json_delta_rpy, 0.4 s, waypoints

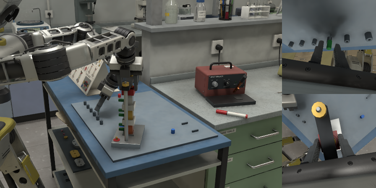R 503 63 222, 2 38 -92, 100 -5 0, 44. L 345 264 55, -50 1 -87, 0 -100 0, 27. Base. Camera 627 -1059 607, -6 94 -34, 100 7 0

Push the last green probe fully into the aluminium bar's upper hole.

{"right": {"position": {"x": -0.3, "y": -0.1, "z": -6.0}, "rotation": {"roll": -0.5, "pitch": 0.3, "yaw": 0.1}, "grip": 0.32}, "left": {"position": {"x": 0.4, "y": -0.3, "z": 0.2}, "grip": 0.06}, "base": {"forward": 0.0, "left": -0.1, "turn_left": 0.0}}
